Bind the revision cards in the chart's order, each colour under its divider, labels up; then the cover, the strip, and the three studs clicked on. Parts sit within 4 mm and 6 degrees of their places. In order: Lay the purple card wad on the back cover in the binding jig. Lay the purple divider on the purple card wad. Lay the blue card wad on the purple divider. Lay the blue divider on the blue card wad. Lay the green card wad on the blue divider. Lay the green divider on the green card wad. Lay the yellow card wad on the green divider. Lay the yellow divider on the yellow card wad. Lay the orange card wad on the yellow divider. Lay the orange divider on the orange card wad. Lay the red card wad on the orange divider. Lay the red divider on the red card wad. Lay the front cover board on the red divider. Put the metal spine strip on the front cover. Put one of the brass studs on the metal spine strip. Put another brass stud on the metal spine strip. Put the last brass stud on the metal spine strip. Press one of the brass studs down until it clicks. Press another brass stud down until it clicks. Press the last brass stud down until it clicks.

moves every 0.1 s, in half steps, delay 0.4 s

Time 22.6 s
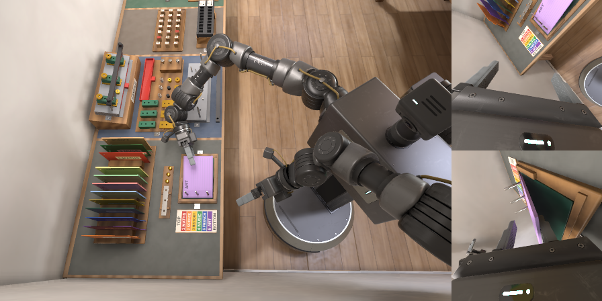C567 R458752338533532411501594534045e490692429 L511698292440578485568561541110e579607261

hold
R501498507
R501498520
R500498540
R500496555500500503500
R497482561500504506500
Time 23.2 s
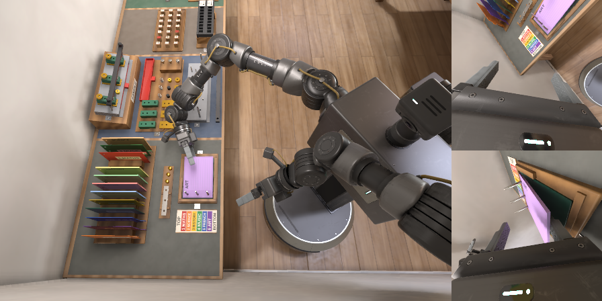C567 R458752338533532411501594534075e490692429 L511698292440578485568561541110e579607261

R493464551500508513460
R479440518501518526460
R467424483500524537460
R457418453500530543460
R453426440502532543464
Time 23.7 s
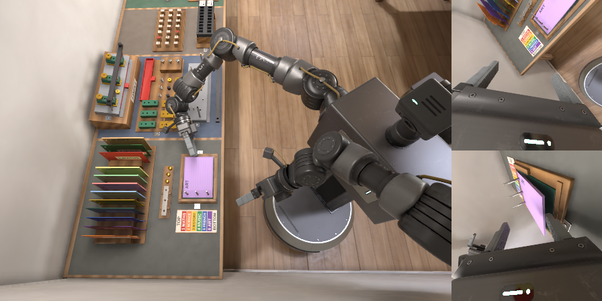C567 R457749350530533410498594534075e495689436 L511698292440578485568561541110e579607261

R448438431505532543500
R447448427508532543500
R445458421511532543500e472484474
R444464416514534544500e462482459
R444470414517534541500e451480440
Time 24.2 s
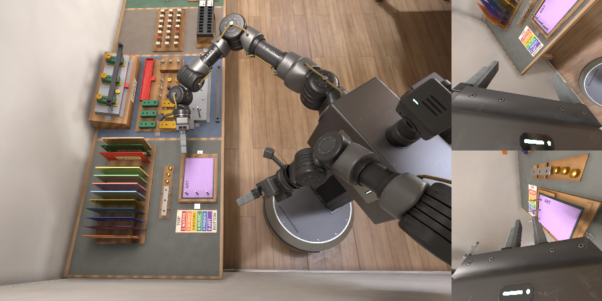C567 R449733342500539408478590538015e501684443 L511698292440578485568561541110e579607261

R444474414520536538500e444482429
R444478414523536536500e437476409
R443482415526536536500
R444488416529536533500
R444488416529536531500
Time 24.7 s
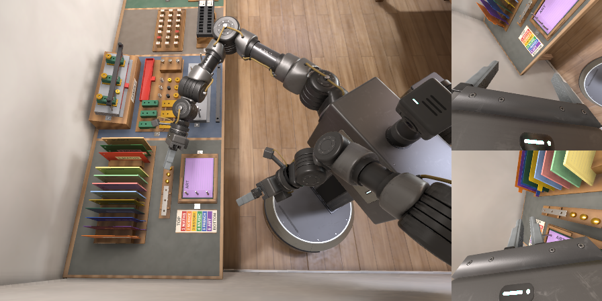C567 R434723321459542419461572557015e491680432 L511698292440578485568561541110e579607261

R444492416532536528500
R442496418533538527500
R441502422535538525500e472474311
R441508422535538523500e490486301
R439516426538538520500
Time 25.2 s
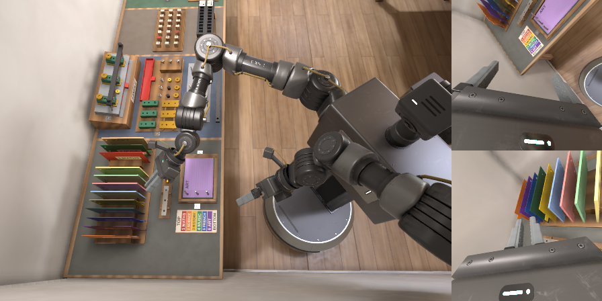C567 R421720301427542446465546582015e477674402 L511698292440578485568561541110e579607261

R442526429536538517500
R445534439533534514500
R453540451528530511500
R465538469518520506500
R479534484510512502500
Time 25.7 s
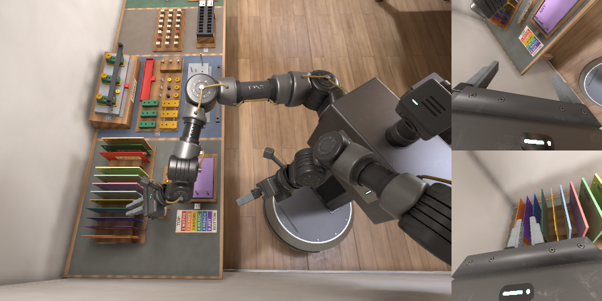C567 R406721283409537482487514598015e475672357 L511698292440578485568561541110e579607261

R489520496
R497510500
hold
hold
hold
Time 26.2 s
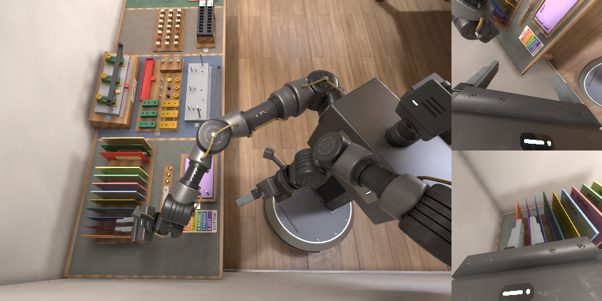C567 R398729276406534501501500600015e483681333 L511698292440578485568561541110e579607261

R500512500
R498526501
R500548500
R500560500
R502566499
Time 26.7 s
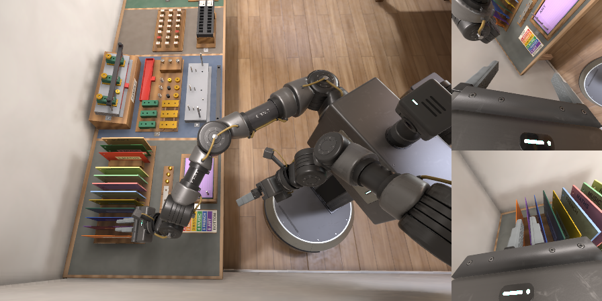C567 R398730276406534501501500600015e483682333 L511698292440578485568561541110e579607261

R500560500
R500546500
R500530500500500500485
hold
hold
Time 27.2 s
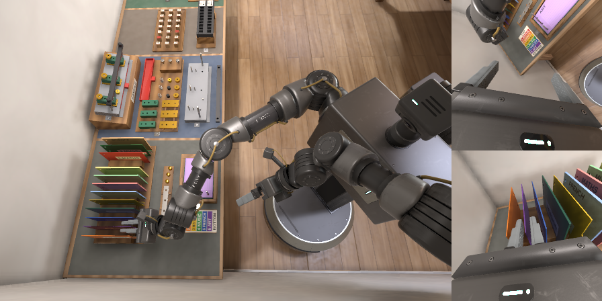C567 R398743276406534501501500600015e484690331 L511698292440578485568561541110e579607261

hold
R501496502
R503484500
R503466500
R508432501
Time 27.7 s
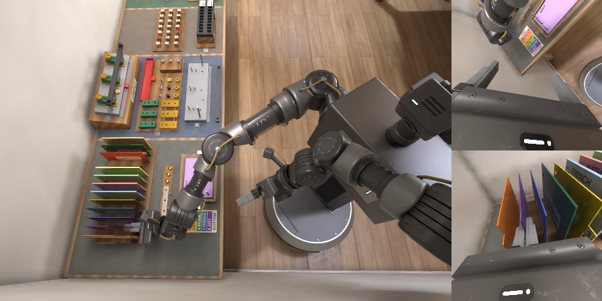C567 R398747276406534501501500600001e485693330 L511698292440578485568561541110e579607261

R514402501
R523376499
R530372501500498500500e491420521
R541378507490490498500
R550394518479482497500
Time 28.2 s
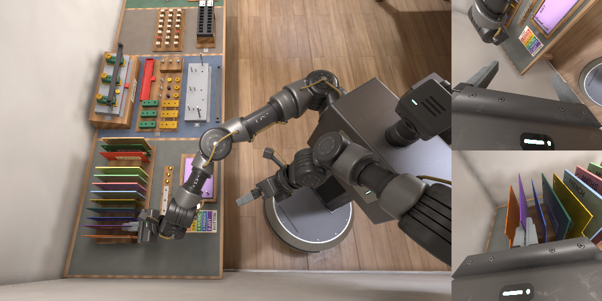C567 R400736276406534501501500600001e483686333 L511698292440578485568561541110e579607261

R551424532466474495500
R550452539461468491500
R546476542458464488500
R547488539459462486500
R547498539459462483500
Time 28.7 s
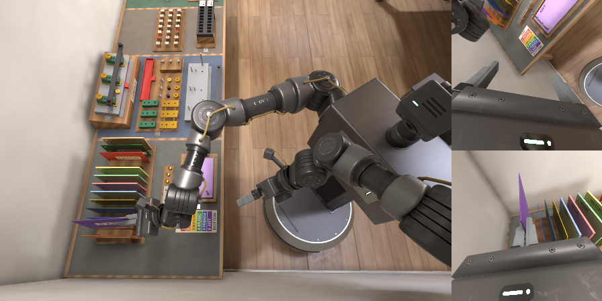C567 R408711278407535491493509599001e479671343 L511698292440578485568561541110e579607260

R549500542460462479500
R549502545461462476500
R549504548464462473500
R549508550467462471500e536536628
R550510552468462469500e541530615
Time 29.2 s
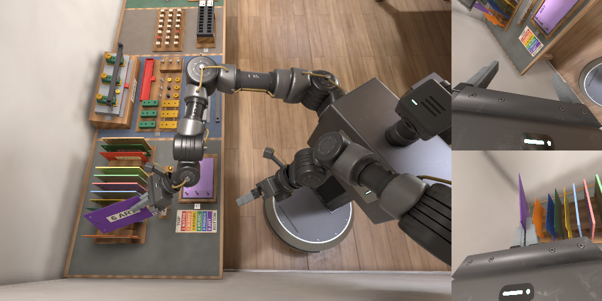C567 R420707288421535450468546583001e475670388 L511698292440578485568561541110e579607260

R550514555471462467500e543524603
R551520559474462464500
R551522562479462460500
R552524563482462460500
R553526568485462458500
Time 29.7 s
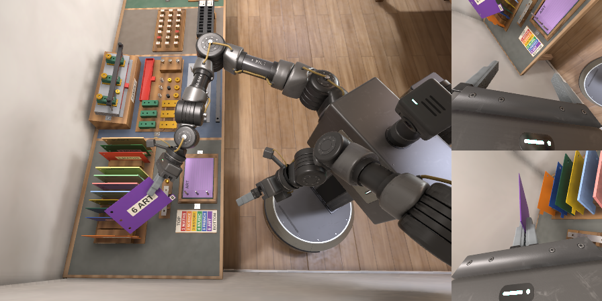C567 R432708300449534421462573556001e482677416 L511698292440578485568561541110e579607260

R553532571489462457500
R553536573493462456500
R552542576498462457500
R551550578500464457500
R548562577504464459500
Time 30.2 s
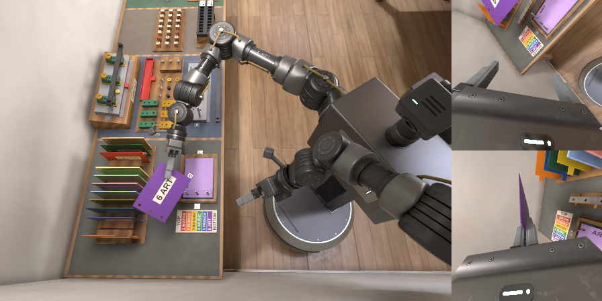C567 R444714316486532406475590535001e492682432 L511698292440578485568561541110e579607260

R542572567508468467500
R531576555508474475500
R519564534505482485500
R510546518
R504524505
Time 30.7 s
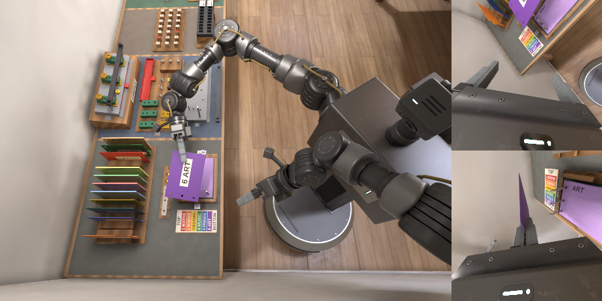C567 R456726333524532408497595532001e494685435 L511698292440578485568561541110e579607261

hold
hold
hold
hold
hold
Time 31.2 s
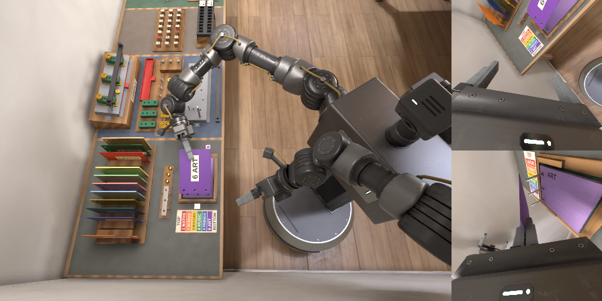C567 R458736338533532411500594534001e493687433 L511698292440578485568561541110e579607261

R502506499
R502512499
R500524500502500499500
R500534500
R500550500
R500556500
R501550502
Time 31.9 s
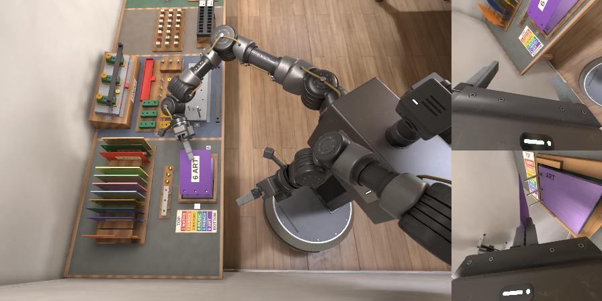C567 R458738338533532411500594534001e493688433 L511698292440578485568561541110e579607261

R503534500500500500540
R501518502500500500540
R502506499498500501540
R500500500500500500540e495494497
R500500500500500500540
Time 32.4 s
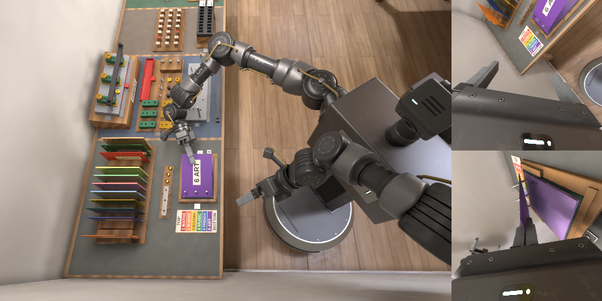C567 R458750338533532411501594535001e491693430 L511698292440578485568561541110e579607261

R500498500500500500540
R502500499500500500540
R502500499500500500540
R500500500500500500534
hold
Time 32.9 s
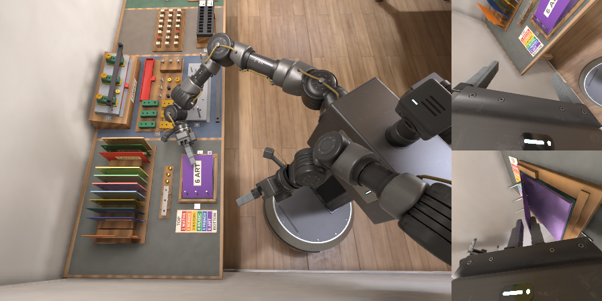C567 R458751338533532411501594534029e490692429 L511698292440578485568561541110e579607261

hold
hold
hold
R501498510
R501498523
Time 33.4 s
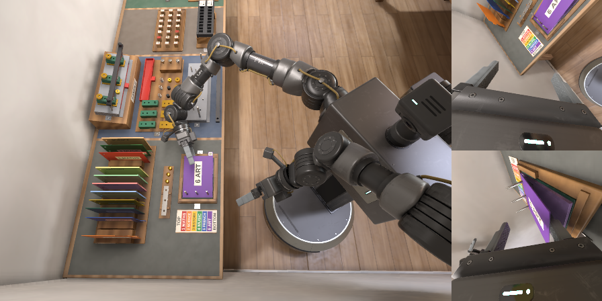C567 R458751338533532411501594534075e490692429 L511698292440578485568561541110e579607261

R501498544
R500500561
R500496574501500502500
R498488571503502503460
R488462547510510515460
R477436520517518525460
R464418486521524537460
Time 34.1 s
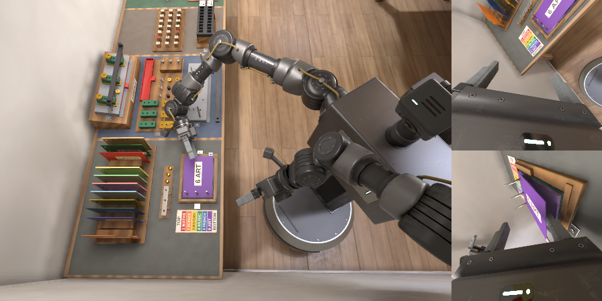C567 R458750345533532411501594534075e493691433 L511698292440578485568561541110e579607261

R456422464522528541468
R443430446523530546500
R438442440523532546500
R433452434522532544500
R433460431522532544500
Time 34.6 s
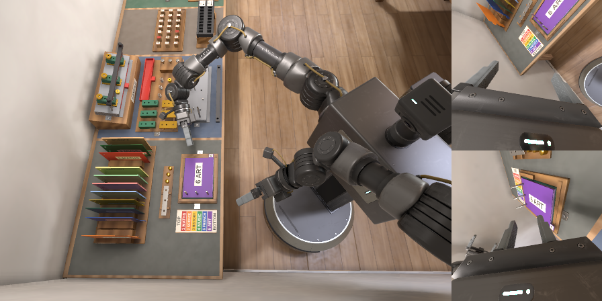C567 R453738353515546413489589545027e502683443 L511698292440578485568561541110e579607261

R430466428525532544500e453470445
R430472428527532543500e444466429
R429476429528532542500e440460415
R430482434530532541500
R432488437531532539500
